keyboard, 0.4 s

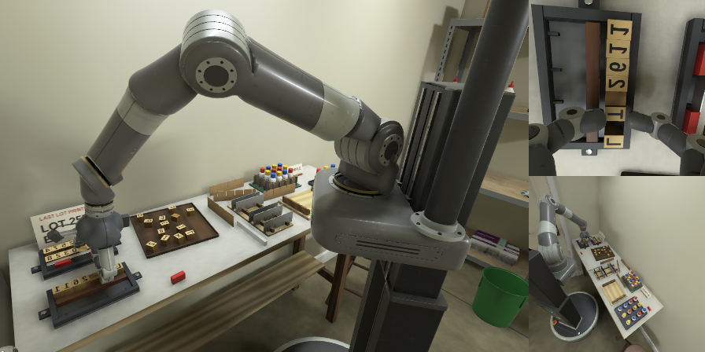R -387 540 588, -12 99 -2, -64 -6 76, 23, tips 0 -24 157, 30 124 157, 0 22 160, -30 125 157. Base. Camera 571, 2 39 92, 100 -6 0

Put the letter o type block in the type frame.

> r10 w5 e1
